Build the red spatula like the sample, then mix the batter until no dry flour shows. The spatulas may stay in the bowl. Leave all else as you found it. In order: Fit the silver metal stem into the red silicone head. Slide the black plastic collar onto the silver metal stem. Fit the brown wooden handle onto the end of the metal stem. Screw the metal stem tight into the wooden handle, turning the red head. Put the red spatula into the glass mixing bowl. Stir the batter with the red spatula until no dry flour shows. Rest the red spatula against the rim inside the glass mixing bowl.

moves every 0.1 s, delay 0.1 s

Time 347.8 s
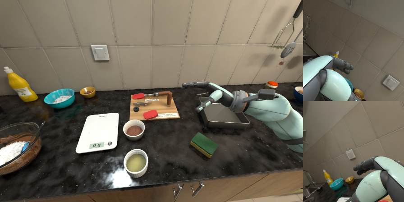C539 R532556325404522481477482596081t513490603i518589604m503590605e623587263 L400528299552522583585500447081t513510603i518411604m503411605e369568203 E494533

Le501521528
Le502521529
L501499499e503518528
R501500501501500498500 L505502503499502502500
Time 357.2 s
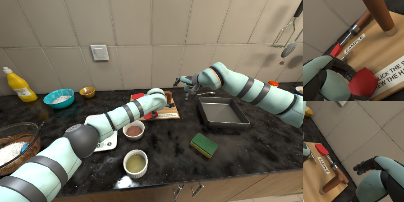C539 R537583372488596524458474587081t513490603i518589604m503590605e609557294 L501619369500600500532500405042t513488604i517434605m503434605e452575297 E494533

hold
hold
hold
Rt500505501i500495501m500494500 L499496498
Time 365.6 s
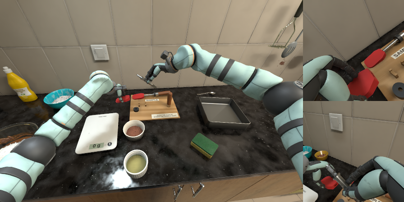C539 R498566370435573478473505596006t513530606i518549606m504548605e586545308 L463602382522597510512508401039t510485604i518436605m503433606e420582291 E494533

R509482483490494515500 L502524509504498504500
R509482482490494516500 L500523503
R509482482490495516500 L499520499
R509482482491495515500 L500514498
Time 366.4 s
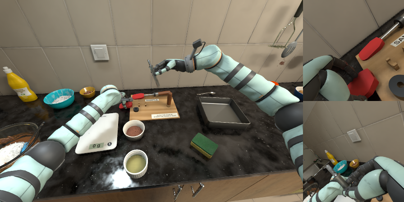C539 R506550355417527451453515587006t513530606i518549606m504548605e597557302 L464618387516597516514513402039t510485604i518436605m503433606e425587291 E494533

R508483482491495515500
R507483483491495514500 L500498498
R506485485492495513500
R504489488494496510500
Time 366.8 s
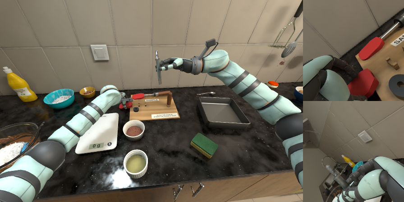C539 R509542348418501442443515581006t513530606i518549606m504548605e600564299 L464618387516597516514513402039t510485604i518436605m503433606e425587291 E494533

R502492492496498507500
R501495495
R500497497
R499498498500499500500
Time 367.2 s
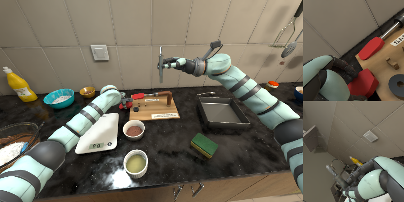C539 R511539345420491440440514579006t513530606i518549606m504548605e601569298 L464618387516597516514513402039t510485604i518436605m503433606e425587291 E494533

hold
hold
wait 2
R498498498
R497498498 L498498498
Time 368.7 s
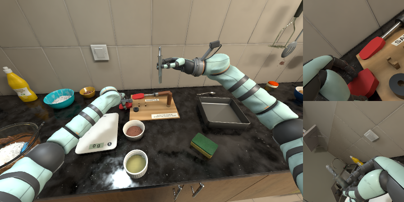C539 R510539345421491440439514578006t513530606i518549606m504548605e601569298 L463618387517597518515516402041t511487604i518435605m503432606e424588290 E494533

L499499499501500499500t500502500i500497500m500497500
Lt501508500i500492500m500493500
Lt502512500i500488500m500489499
Li500491500m501493499
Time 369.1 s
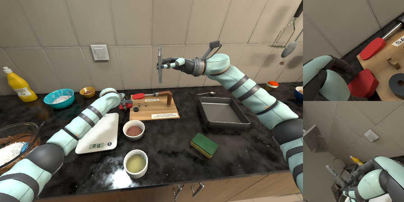C539 R510539345421491440439514578006t513530606i518549606m504548605e601569298 L463619387518596520516517403048t510490604i518431605m503428606e424589289 E494533

Lt501506500i500496500m501498499
Lt501502500
Lm500501500
hold
L500499498500500501500
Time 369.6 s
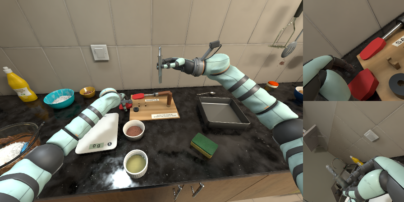C539 R510539345421491440439514578006t513530606i518549606m504548605e601569298 L463619387518596520516517403064t512499604i518422605m504422605e424589289 E494533

L500499499498501501500
L501500500494502502500
L502502502490503503500
L502502503489503504500
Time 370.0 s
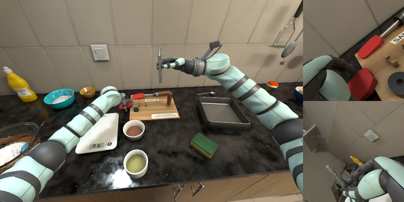C539 R510539345421491440439514578006t513530606i518549606m504548605e601569298 L464619387516598514513511402064t513499604i518422605m504422605e425587291 E494533

L501501502491503503500
L501500499494502502500
L500498498
hold
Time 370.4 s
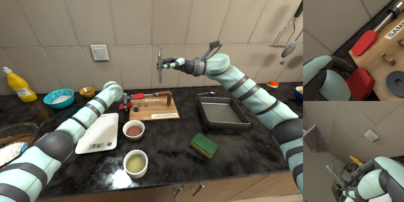C539 R510539345421491440439514578006t513530606i518549606m504548605e600569298 L464621388512599501510500400064t513499604i518422605m504422605e432581295 E494533

hold
hold
Lt500494500i500503500m500504500
Lt500493500i500505500m500505500
Lm500505500
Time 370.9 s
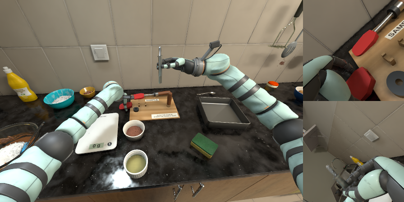C539 R510539345421491440439514578006t513530606i518549606m504548605e601569298 L464621388512599501510500400060t513497604i518424605m504424605e432581295 E494533

Lt500494500i500505500m500505500
Lt500494500i500505500m500505500
Li500505500m500505500
Lt500498500i500501500m500501500
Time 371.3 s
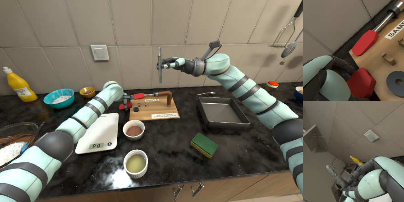C539 R510539345421491440439514578006t513530606i518549606m504548605e601569298 L464621388512599501510500400049t513491604i518430605m504430605e432581295 E494533

Lt501487499i500507499m500503499
Lt502476496i499514498m500507498
Lt502470493i499518497m500510498
hold
Lt502472493i500520497m500512498
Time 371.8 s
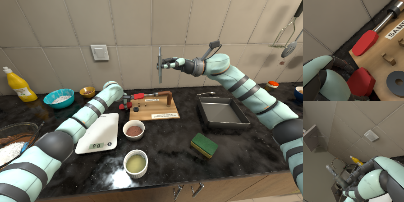C539 R510539345421491440439514578006t513530606i518549606m504548605e601569298 L464621388512599501510500400044t513487604i517431605m503430605e432581295 E494533

hold
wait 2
Lt503472493i499516498
Lt502472492
hold
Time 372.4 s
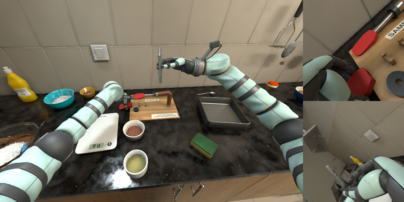C539 R510539345421491440439514578006t513530606i518549606m504548605e601569298 L464621388512599501510500400043t513487604i518432605m503432605e432581295 E494533

Lt501472493
Lt500472493i500517497
Lt499472493
hold
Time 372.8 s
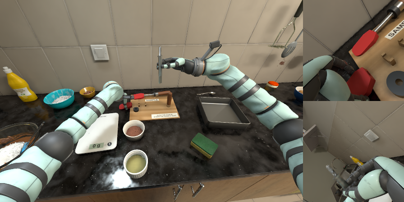C539 R510539345421491440439514578006t513530606i518549606m504548605e601569298 L464621388512599501510500400043t512487604i517432605m503431605e432581295 E494533

hold
hold
L500496498
L500493498
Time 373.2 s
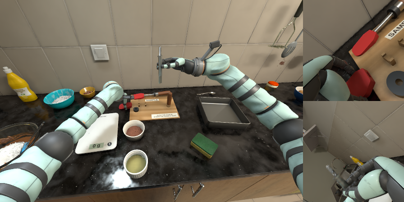C539 R510539345421491440439514578006t513530606i518549606m504548605e601569298 L464621388512599501510500400043t510487604i518432605m503431605e432581295 E494533

L500487497499501497500
L500480495497502494500
L501474493495504490500
L502471492494506485500
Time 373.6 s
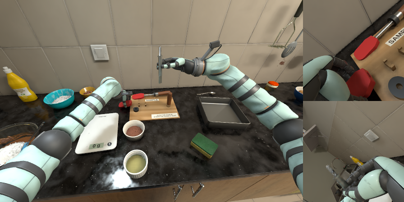C539 R510539345421491440439514578006t513530606i518549606m504548605e601569298 L465614387518598498507496400043t510487604i518432605m503431605e431579295 E494533

L503471490494507484500
L504473488493507484500
L505477485493506484500
L506480483493506484500
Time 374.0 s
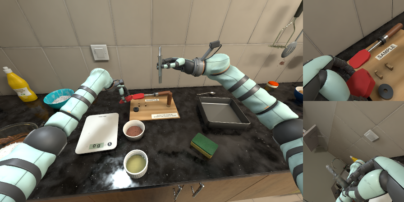C539 R510539345421491440439514578006t513530606i518549606m504548605e601569298 L468602382541590485495486401043t510487604i518432605m503431605e428576296 E494533

L507482481493506484500
L509485478493506484500
L510487477493507483500
L510487477492507483500
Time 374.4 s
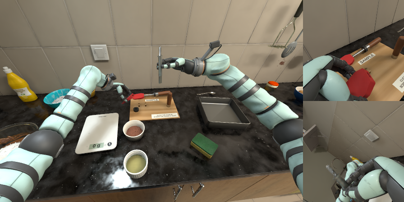C539 R510539345421491440439514578006t513530606i518549606m504548605e601569298 L472595374559576472481479404043t509487604i518432605m503431605e425578294 E494533

L510488477492507484500
L511488477493506484500
L511489477493506484500
L510489477492507484500
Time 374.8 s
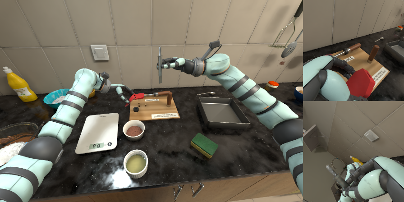C539 R510539345421491440439514578006t513530606i518549606m504548605e601569298 L477589364572556459466476409043t509487604i518432605m503431605e424583292 E494533

R497498498 L511488477492507483500
R494499498 L511488476493507483500
R490501498500499500500 L511488477493506484500
R486502498 L511488477493506484500
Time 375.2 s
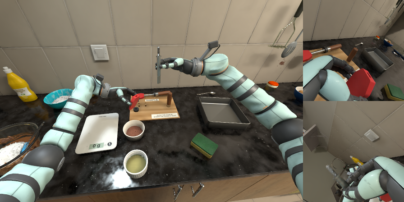C539 R508540345421491439439514578006t513530606i518549606m504548605e600569299 L482584353578531446451477416043t509487604i518432605m503431605e424589289 E494533

R482503497500499500500 L511489477493507484500
R479503497500498500500 L512489477493507484500
R478503497500498501500 L512488477493507484500
R478503497499498501500 L511486478493506484500
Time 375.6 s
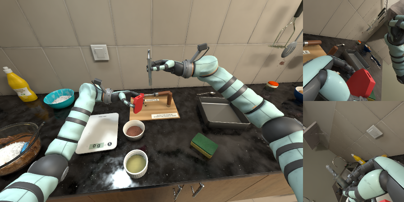C539 R500541344423491437437514576006t513530606i518549606m504548605e595570301 L488578343577506436438482424043t509487604i518432605m503431605e426596285 E494533

R481503497 L508482484494505487500
R484502497500499500500 L506479490496504492500
R489501498 L503482496498502496500
R494500498 L500489499
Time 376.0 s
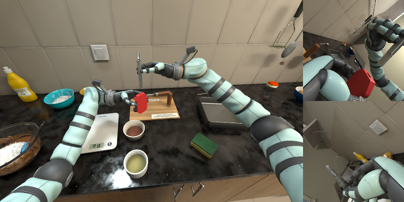C539 R493543344424490436435514574006t513530606i518549606m504548605e589571304 L491570338572489431431487429043t509487604i518432605m503431605e429600283 E494533

R497499498 L499494500
hold
hold
L500498498
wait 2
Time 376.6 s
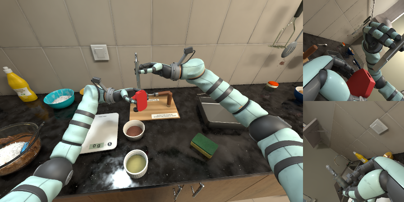C539 R491544344424490436435514575006t513530606i518549606m504548605e588572304 L491568338572488431430487429043t509487604i518432605m503431605e429599284 E494533

hold
R501498499
hold
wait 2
R500501498500498500500
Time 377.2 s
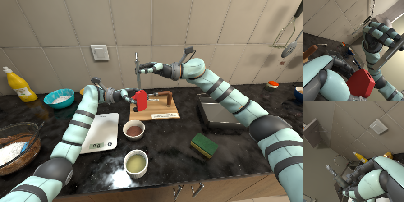C539 R492544344424490436435514575006t513530606i518549606m504548605e588572304 L491568338572488431430487429043t509487604i518432605m503431605e429599284 E494533

R500504497500496500500
R499505498501496500500
R499504498501497499500
hold
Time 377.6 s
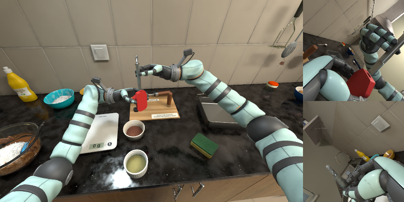C539 R492546343427490432431514571006t513530606i518549606m504548605e587572305 L491568338572488431430487429043t509487604i518432605m503431605e429599284 E494533

R500499498500499500500
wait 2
R500499498
hold
R500500498
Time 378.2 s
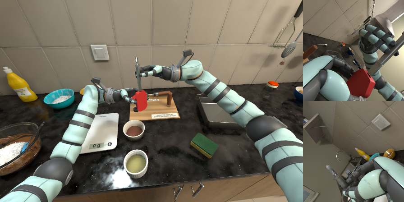C539 R492546343428491431430514570006t513530606i518549606m504548605e587573305 L491568338572488431430487429043t509487604i518432605m503431605e429599284 E494533

R500501498
R500502498
R500501497
R500500497
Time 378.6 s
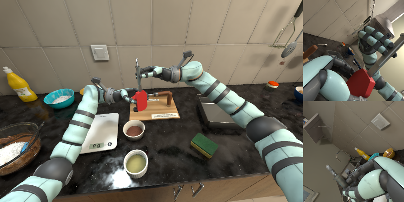C539 R492548343428491431430514570006t513530606i518549606m504548605e587573304 L491568338572488431430487429043t509487604i518432605m503431605e429599284 E494533

R500500498
hold
hold
hold
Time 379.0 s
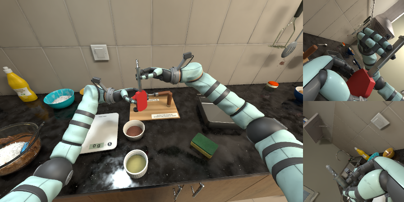C539 R492548343428491431430514570006t513530606i518549606m504548605e587574304 L491568338572488431430487429043t509487604i518432605m503431605e429599284 E494533

R499499498t499512495
R499501498t500517491
R500503498t501520489
R501505497t502526486
R501506497t503530484
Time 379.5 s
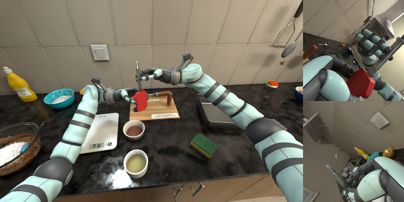C539 R492550343428491431430514570006t513531604i518549606m504549605e587574304 L491569338572488431430487429044t509488604i518432605m503431605e429599284 E494533

R500506497
R500504497
R500502498
hold
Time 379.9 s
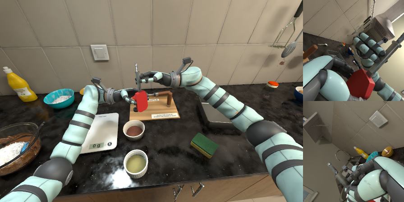C539 R492552342428490431430514571004t514535603i518553607m503551606e588576303 L491569338572488431430487429045t508489604i518431605m503430605e429599284 E494533

hold
hold
Rt500515494i500487495m501486492
Rm501485491
Rt500516493
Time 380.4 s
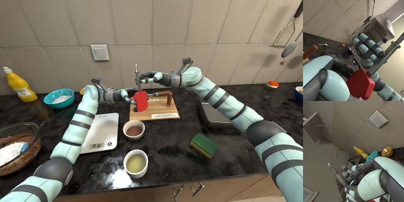C539 R492552342428491431430514571004t514534603i518552606m505550605e588576303 L491568338572488432430487429046t508489604i518431605m503430605e429599284 E494533

Rt501520491i499490496m499488493
hold
Rt501522490
Rt502522490i499490496
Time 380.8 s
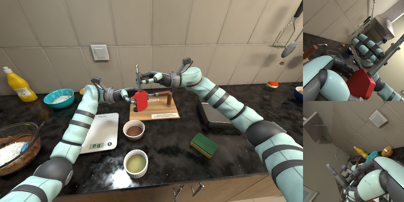C539 R492553342428491431430514570005t513532604i519550605m504549604e588576303 L491568338572488431430487429046t508489604i518431605m503430605e429599284 E494533

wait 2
R500499498
hold
R500500498 L500497499
L500496499
R500500498 L499496499
